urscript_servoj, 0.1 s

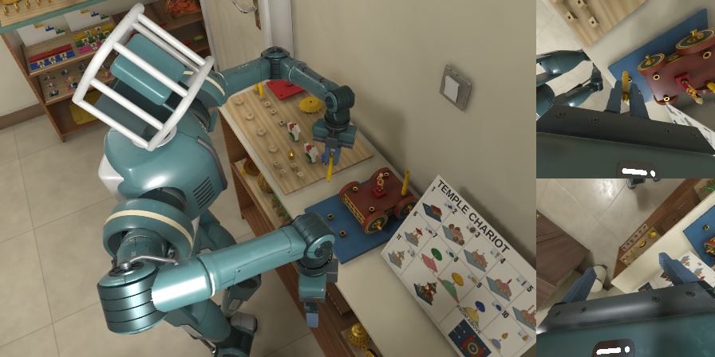R joints -22 135 28 113 -52 74 -143, 392 -277 345, 0 0 -100, 0 100 0, 110. L joints 67 53 -64 110 87 -99 -48, 412 222 197, -9 -11 -99, 98 -21 -6, 14. Torso joints 445. Base. Camera 432 -731 1238, -14 64 -76, 99 11 -9
servoj([-0.3828, 2.3564, 0.4933, 1.9719, -0.9021, 1.2944, -2.4887]) # right
rq_move(0) # right
servoj([1.1627, 0.9336, -1.1168, 1.9255, 1.5228, -1.7284, -0.8345]) # left
rq_move(223) # left
set_torso([0.445])
set_base([0.000, 0.000, 0.0000])

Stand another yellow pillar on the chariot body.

servoj([-0.3832, 2.3553, 0.4931, 1.9712, -0.9017, 1.2946, -2.4898]) # right
servoj([1.2379, 0.7247, -1.1640, 1.7563, 1.4289, -1.7743, -0.9363]) # left
rq_move(237) # left
set_base([0.000, 0.000, -0.0001])
